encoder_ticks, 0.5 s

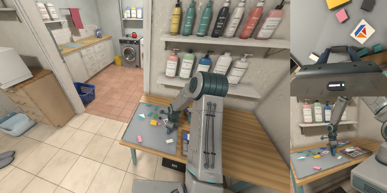R joints 10 40 11 114 -15 27 -51, 520 -12 23, 0 0 -100, 89 -45 0, 62. Torso joints 486. Base. Camera 10 154 749, 78 4 -62, 5 -100 0
2162,2505,2169,3347,1872,2354,1466,62,486,0,0,2048

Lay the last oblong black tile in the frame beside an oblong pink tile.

2159,2511,2166,3347,1870,2348,1469,62,486,0,0,2048
